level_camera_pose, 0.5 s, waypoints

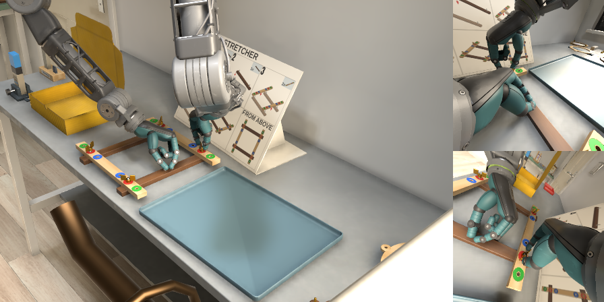R -69 747 1307, 0 100 0, -56 0 83, 8, tips 13 31 124, 15 63 125, 6 44 75, -10 40 66. L -156 775 1232, 23 77 -59, -94 1 -35, 0, tips 19 -39 122, 17 -54 122, 7 -44 73, -10 -41 65. Base. Camera 1599, 0 51 86, 100 0 0
R483687577500600500444500583008t500500500i500500500m500500500r500500500 L461694558523577441406501465000t500500500i500500500m500500500r500500500 B500500500

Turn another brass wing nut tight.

R482687577500600500477500597004t505502500i500497500r500500499 L460697558521578442406499465007t495508502i498492503
